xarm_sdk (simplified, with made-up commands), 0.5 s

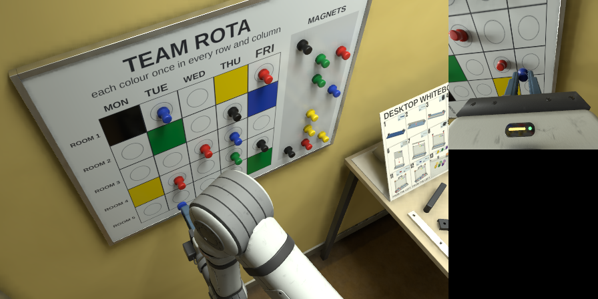R 534 303 1007, 94 33 0, -1 1 -100, 19. Camera 19 246 1880, 63 -5 -78, -13 -99 -4
arm.set_servo_cartesian([534.0, 303.4, 1006.6, -90.2, 0.7, -70.9])
arm.set_gripper_position(150)

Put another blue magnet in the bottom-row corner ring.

arm.set_servo_cartesian([538.7, 376.7, 987.4, -90.1, 0.3, -70.7])
arm.set_gripper_position(141)
